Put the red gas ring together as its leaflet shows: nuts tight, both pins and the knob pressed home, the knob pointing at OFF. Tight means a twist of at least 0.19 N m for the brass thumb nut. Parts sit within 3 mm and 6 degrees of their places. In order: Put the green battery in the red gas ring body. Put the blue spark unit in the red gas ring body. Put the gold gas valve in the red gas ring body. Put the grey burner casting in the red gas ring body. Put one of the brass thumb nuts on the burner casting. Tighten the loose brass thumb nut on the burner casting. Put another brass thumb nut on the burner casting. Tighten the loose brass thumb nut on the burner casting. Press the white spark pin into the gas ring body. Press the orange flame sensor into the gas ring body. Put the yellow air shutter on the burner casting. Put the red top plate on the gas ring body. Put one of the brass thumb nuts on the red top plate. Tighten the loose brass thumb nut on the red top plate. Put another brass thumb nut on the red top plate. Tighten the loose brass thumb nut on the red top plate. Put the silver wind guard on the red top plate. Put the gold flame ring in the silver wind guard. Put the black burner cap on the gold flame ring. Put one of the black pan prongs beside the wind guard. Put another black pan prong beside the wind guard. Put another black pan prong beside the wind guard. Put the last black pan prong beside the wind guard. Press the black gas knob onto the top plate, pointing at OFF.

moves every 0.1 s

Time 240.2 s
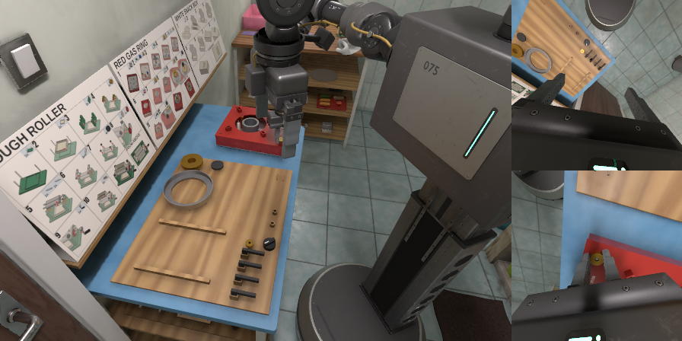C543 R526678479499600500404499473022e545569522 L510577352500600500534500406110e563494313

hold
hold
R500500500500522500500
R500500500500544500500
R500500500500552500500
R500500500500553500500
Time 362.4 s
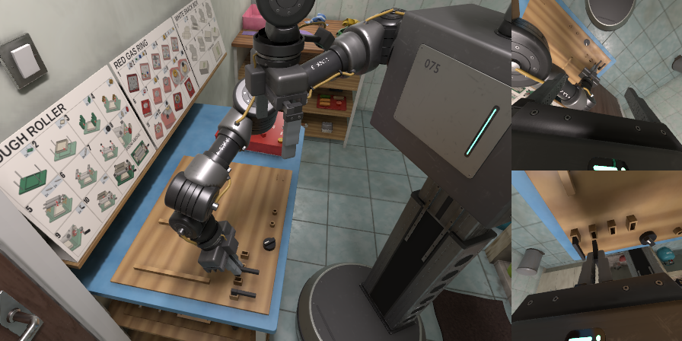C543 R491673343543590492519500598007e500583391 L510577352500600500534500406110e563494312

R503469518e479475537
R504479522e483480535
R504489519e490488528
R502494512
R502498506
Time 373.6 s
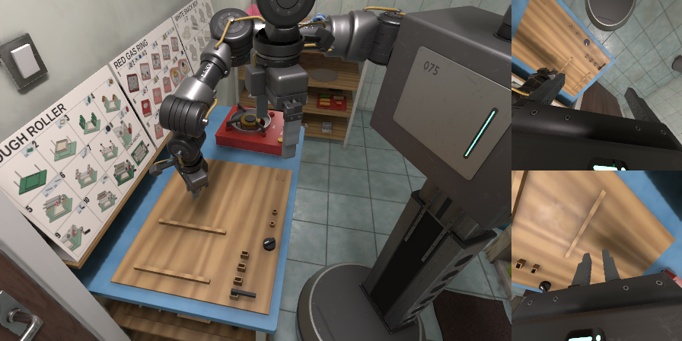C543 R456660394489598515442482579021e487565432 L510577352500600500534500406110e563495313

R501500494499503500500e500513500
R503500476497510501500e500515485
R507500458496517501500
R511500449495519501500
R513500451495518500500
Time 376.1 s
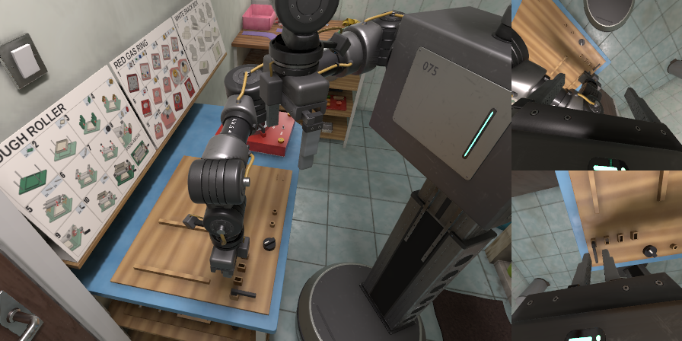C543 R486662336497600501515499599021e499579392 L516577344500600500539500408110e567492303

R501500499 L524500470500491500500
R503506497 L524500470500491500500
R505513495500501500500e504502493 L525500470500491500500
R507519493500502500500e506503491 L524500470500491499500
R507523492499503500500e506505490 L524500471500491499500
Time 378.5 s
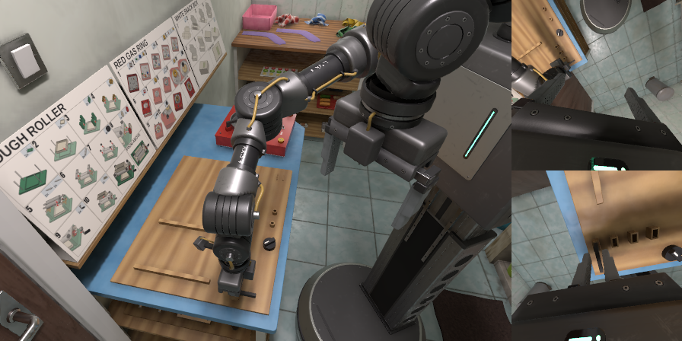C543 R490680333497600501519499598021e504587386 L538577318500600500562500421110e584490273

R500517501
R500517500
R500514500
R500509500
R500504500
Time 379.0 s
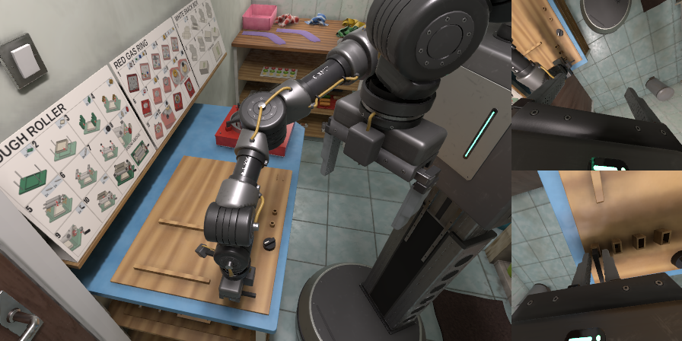C543 R489687333497600501519499598021e506592385 L538577318500600500562500421110e584490273

hold
hold
R500500500499500500479
hold
hold
hold
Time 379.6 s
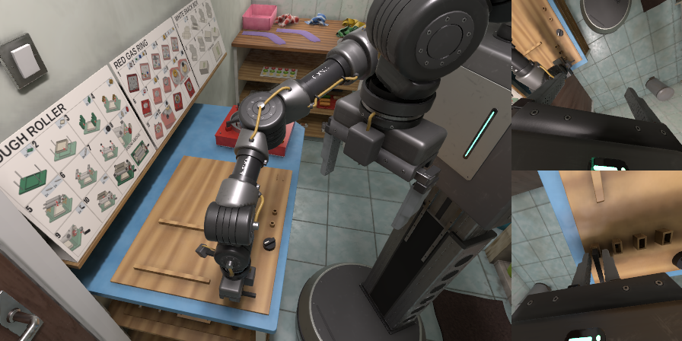C543 R490687333497600500519500598019e506592385 L538577318500600500562500421110e584490273

hold
hold
hold
hold
R500493501
R500487501
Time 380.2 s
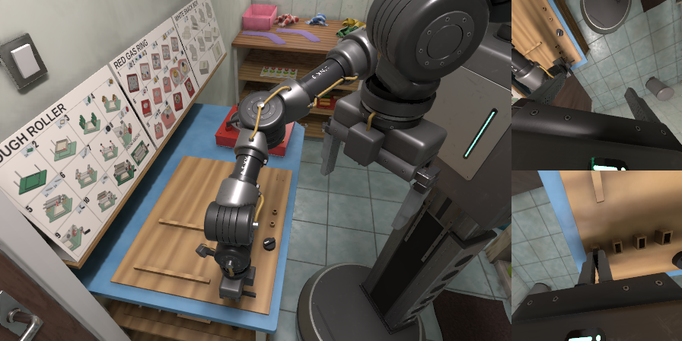C543 R490686333497600500519500598007e505591386 L538577318500600500562500421110e584490273

R500480500
R500475500
R500466501
R500461502e490467505
R501463508e488461509
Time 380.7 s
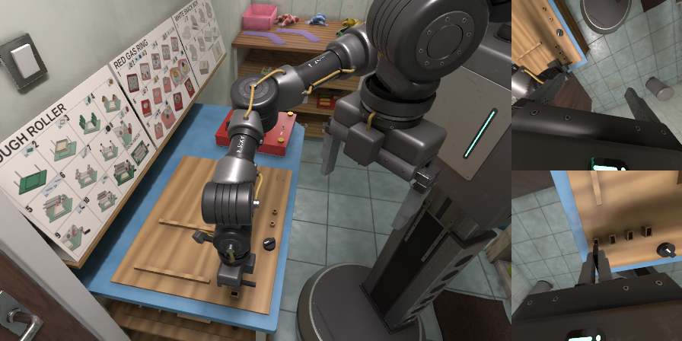C543 R489671333496600500519501598007e501581389 L538577318500600500562500421110e584490273

R503468514e487462512
R503477519e488470518
R503485519e491478516 Le500501500
R502491516e493484513 L500499501
R502496510e496489507
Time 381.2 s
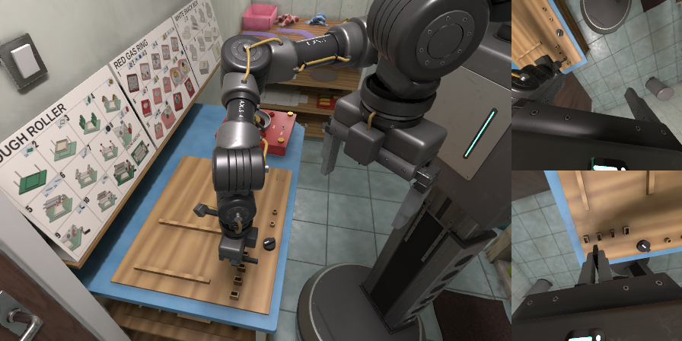C543 R491660342497600500519500598007e495566397 L538577318500600500562500421110e583490273

R501498504
hold
hold
hold
R501497508500501500500
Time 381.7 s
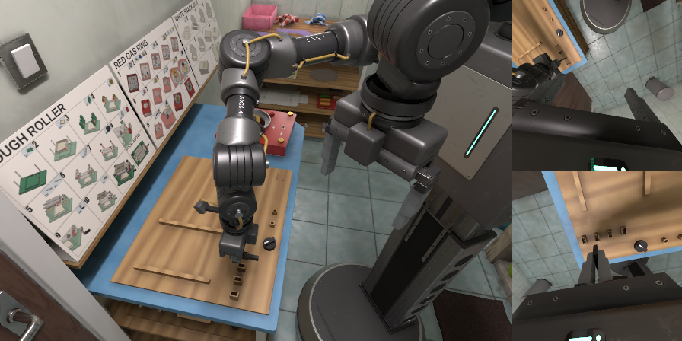C543 R491660343497600500519500598007e495565397 L538577318500600500562500421110e583490273

R503495518500503500500
R505495532500507500500
R506497544500510499500
R507498552500513499500
R508499555500516499500
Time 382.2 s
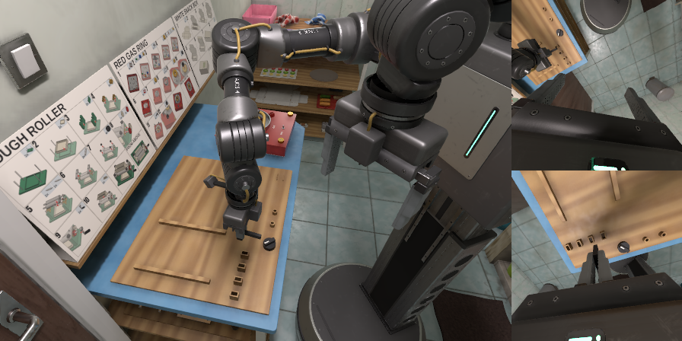C543 R493658360497600500533501594007e489564415 L538577318500600500562500421110e583490273

R509500557500518500500e493500553
R509500555500519500500e496497551
R508500556500521499500e500490548
R508500555500522499500e502489550
R508499555500522499500e505494553
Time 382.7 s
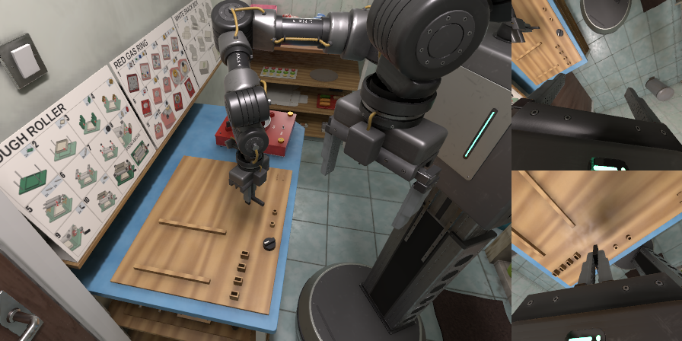C543 R497658390497600500565501576007e488561443 L538577318500600500562500421110e584491273

R509500556500523499500
R508500556500525500500
R509501556500525500500
R508499555500525500500
R508499555500526499500
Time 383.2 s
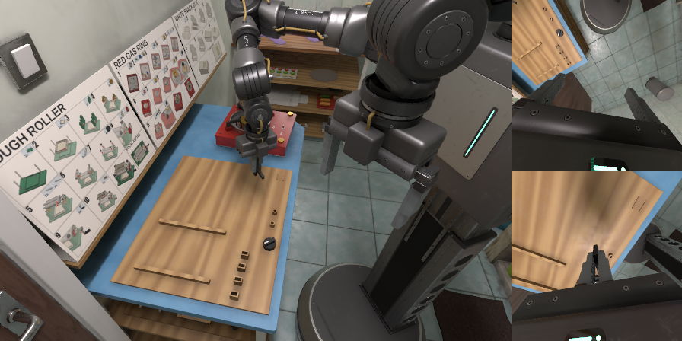C543 R502658420498600501592502540007e495562473 L538577318500600500561500421110e583490273

R509500556500526499500e532501557
R509500555500526500500e537499557
R508500555500526500500
R508500555500526500500
R509500556500526500500
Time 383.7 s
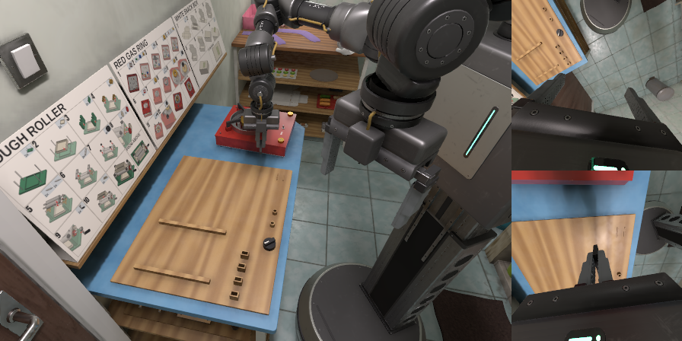C543 R506658450499600500600501492007e516564503 L538577318500600500562500421110e583490273

R508499555500525500500
R508500555500524500500
R508500554500523500500
R509500556501523499500
R508500555501523499500
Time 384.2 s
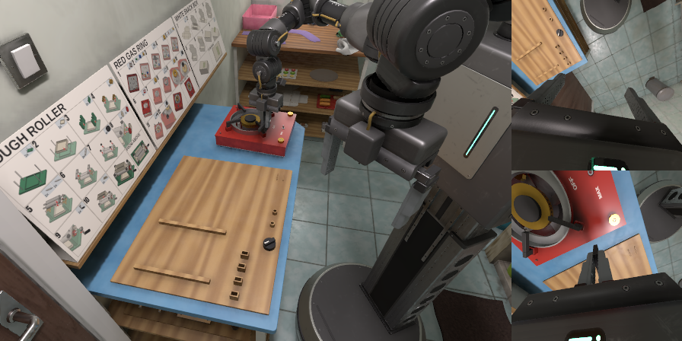C543 R510658479500600500587500450007e546568523 L538577318500600500562500421110e583490273

R508500554500521500500
R508500554500520500500e542499512 Le500501500
R509500555501519500500e533491509
R508501554501517500500e526486506
R506504549501514500500e519489504
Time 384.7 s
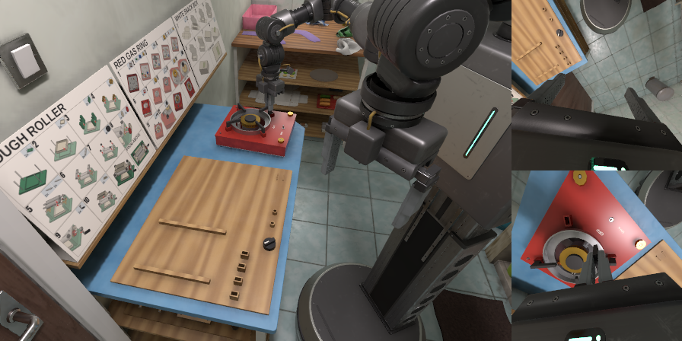C543 R514658509500600500563500422007e566566529 L538577318500600500562500421110e583490273

R506507543501512500500
R505511533501509500500
R503514525500506501500
R502514514500503500500
R501511506500502500500
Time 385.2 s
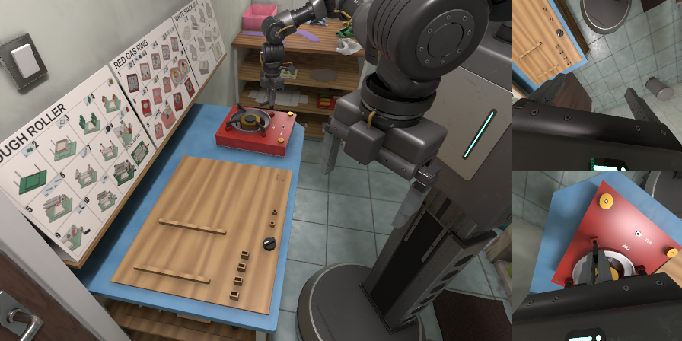C543 R517664525501600500551500414007e569565529 L538577318500600500562500421110e584491273

R500506501
hold
hold
hold
hold
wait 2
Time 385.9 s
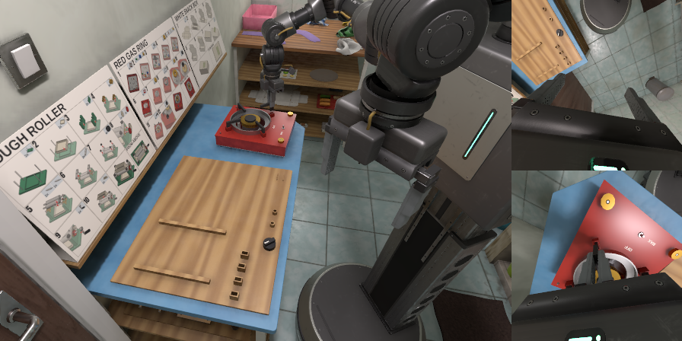C543 R517666525500600500550500413007e568565529 L538577318500600500562500421110e584491273

hold
hold
R500499499
hold
R500500499
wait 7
R500503500
R500506500
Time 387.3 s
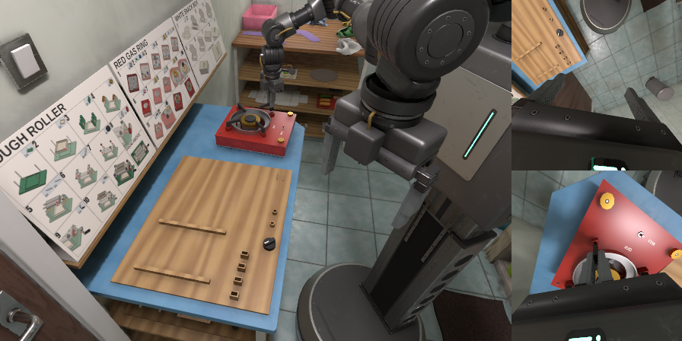C543 R517667525500600500550500413007e568565529 L538577318500600500562500421110e584491273

R500508500
R501507500
R500505500500500501500
R501504500
R500503499
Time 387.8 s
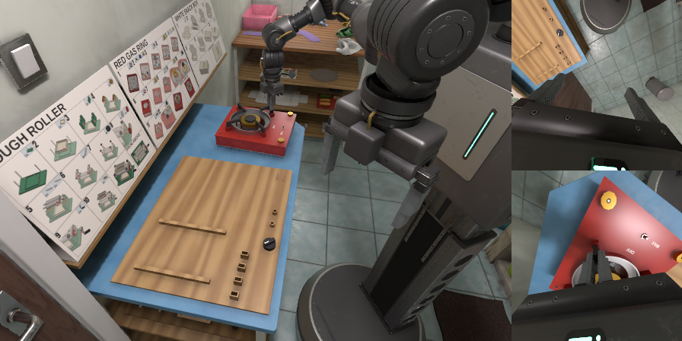C543 R517670525500600500550500413007e567566529 L538577318500600500562500421110e584491273

hold
hold
hold
R500504499
R500508500
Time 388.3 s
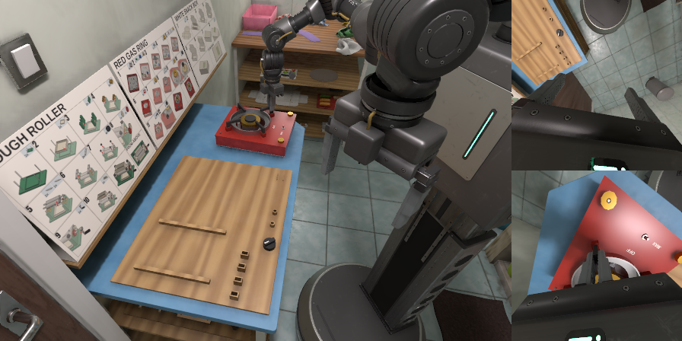C543 R517671525500600500550500413007e566566529 L538577318500600500562500421110e584491273

R500508500
R500505499
R500502499
hold
hold
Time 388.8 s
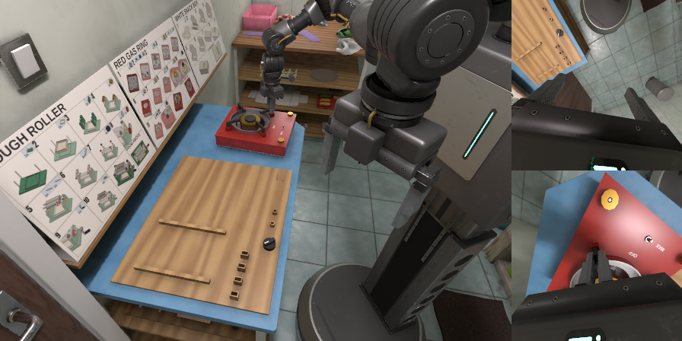C543 R517674525500600500550500413007e565566528 L538577318500600500562500421110e584491273

R500500499500500500514
R500500499500500500511
hold
hold
hold
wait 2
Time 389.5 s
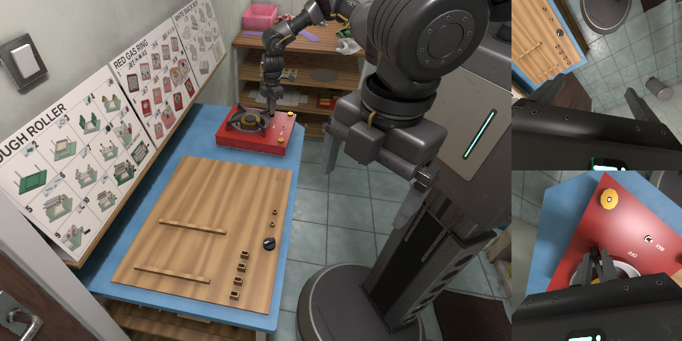C543 R517674525500600500550500413018e565566528 L538577318500600500562500421110e584491273

hold
R500490500
R500481499500499500500
R500476495500497500500
R500477490500495500500
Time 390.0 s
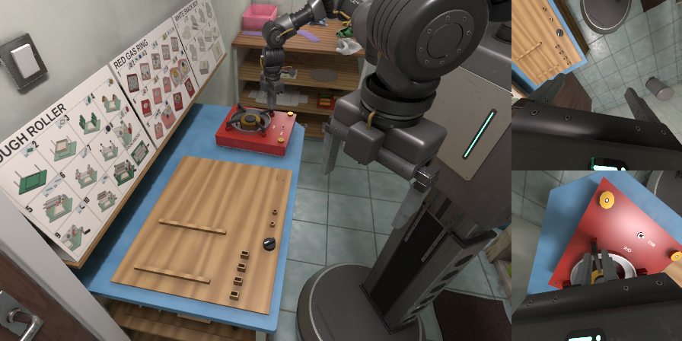C543 R517666524500600500552500415018e568565529 L538577318500600500562500421110e584491273

R500479482500492500500e507501501
R499483473500489500503
R498488463500485499500
R498492455500480499504
R498496448500476499500
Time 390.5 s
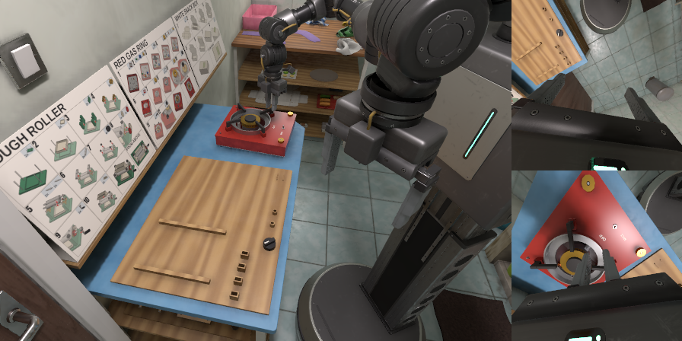C543 R516659506500600501574501432022e567565529 L538577318500600500562500421110e584491273

R498498444499472500500
R498499442499469500500
R498500443500467500500
R498500442500465499500
R498500442500463499503
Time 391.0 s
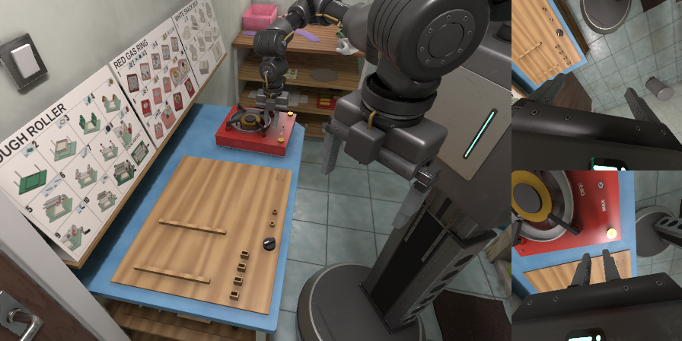C543 R515659475500600501599500486022e548567523 L538577318500600500562500421110e584491273

R498500442499462500500
R498500442499462500500e444507468
R498500442500461500500e439503459
R498499442500460500500e437494449
R499500442500461499500e439486443
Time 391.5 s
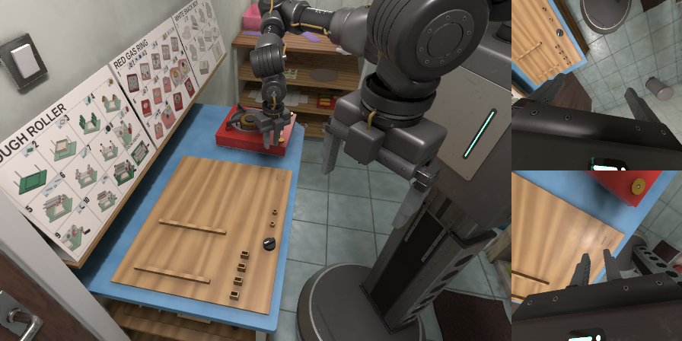C543 R514659445500600500584500555025e517570504 L538577318500600500562500421110e584491273

R498499443500461500500e444484437
R498500443500461500500e454490433
R498500443500462500500
R498499443499464499500
R499500442499464499500e476495434
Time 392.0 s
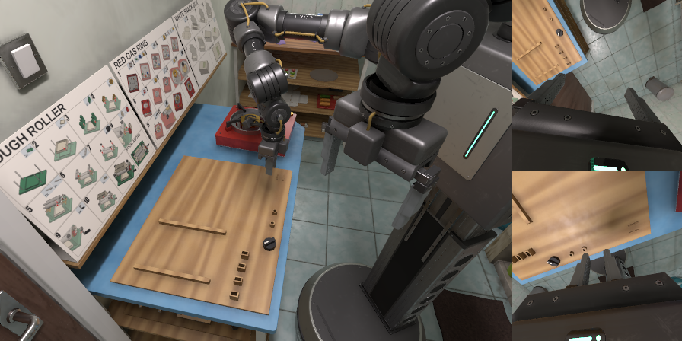C543 R513659414500600500528500596025e493566469 L538577318500600500562500421110e583491273

R499500443500466500500e481490430
R498499443500468500500e487491435 Le502497502
R498500443499471500500e493497441
R498502447499474500500e497502448
R499506454499479500500e500506455
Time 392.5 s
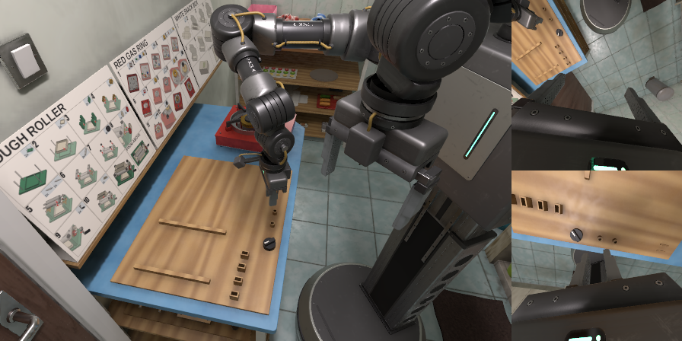C543 R512659385500600501474500597025e487563435 L538577318500600500561500421110e584490274

R499509460499483500500e502507461
R499513468499487500500
R499518477500491500500
R499525487500494501500
R500532494499497501500
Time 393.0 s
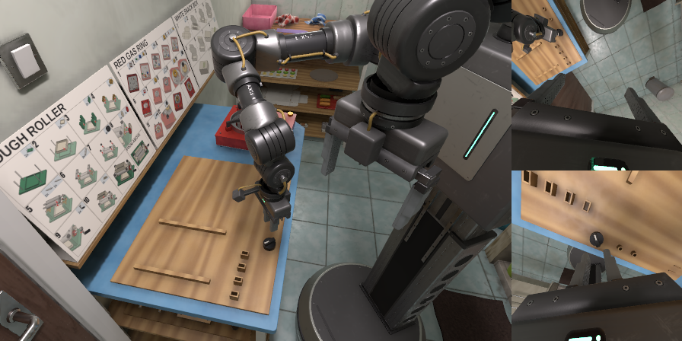C543 R512669372500600501456499590025e489570419 L538577318500600500562500421110e584490274

R500534499499499500500
R500532500e503529501
R500523500
R501515500
R500507500
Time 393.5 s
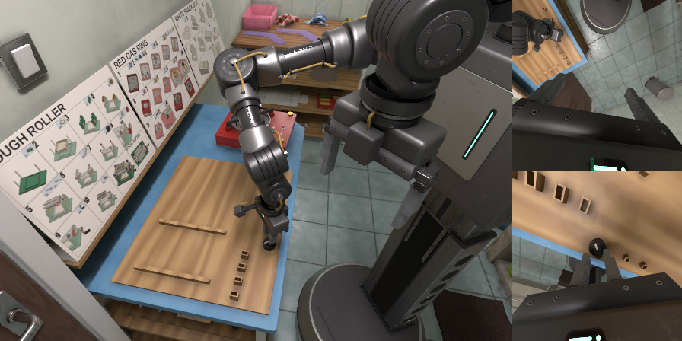C543 R512683371500600500455500590025e490582419 L538577318500600500562500421110e584490274

hold
hold
hold
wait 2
R501504500500497500500
R501510501500494500500
